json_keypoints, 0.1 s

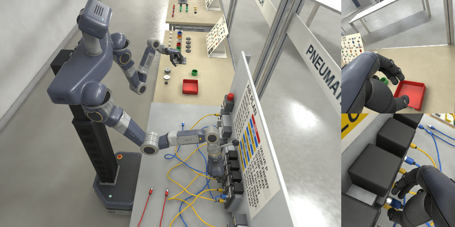R 654 -316 982, 28 16 -95, -1 -99 -17, 25, tips 15 27 124, 24 66 126, 6 67 125, -10 41 65, -21 40 59. L 412 453 1102, 32 -8 -94, -78 -60 -21, 27, tips 15 -26 124, 23 -68 125, 6 -68 126, -10 -41 66, -22 -39 60. Base. Camera 406 -842 1981, -2 68 -74, 100 5 2
{"right": {"points": [619.8, -335.4, 1095.8, 654.0, -294.3, 986.0, 653.6, -338.2, 978.5], "thumb": [14.7, 26.8, 124.3], "index": [23.7, 66.3, 125.5], "middle": [6.2, 66.7, 125.4], "ring": [-10.1, 41.2, 64.9], "little": [-21.2, 39.6, 59.0]}, "left": {"points": [373.5, 463.5, 1215.6, 393.4, 439.4, 1097.3, 430.0, 467.5, 1107.2], "thumb": [15.2, -25.6, 124.5], "index": [23.5, -67.7, 125.4], "middle": [6.5, -67.9, 125.7], "ring": [-10.1, -40.6, 66.3], "little": [-21.6, -38.7, 59.5]}, "base": [0.0, 0.0, 0.000]}

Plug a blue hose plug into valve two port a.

{"right": {"points": [601.0, -335.3, 1088.8, 642.7, -293.6, 981.9, 642.4, -337.5, 974.0], "thumb": [15.0, 27.3, 124.4], "index": [23.7, 66.2, 125.6], "middle": [6.2, 66.7, 125.5], "ring": [-10.2, 40.1, 65.5], "little": [-20.8, 39.6, 59.0]}, "left": {"points": [373.2, 463.3, 1215.8, 393.1, 439.2, 1097.6, 429.7, 467.4, 1107.4]}}
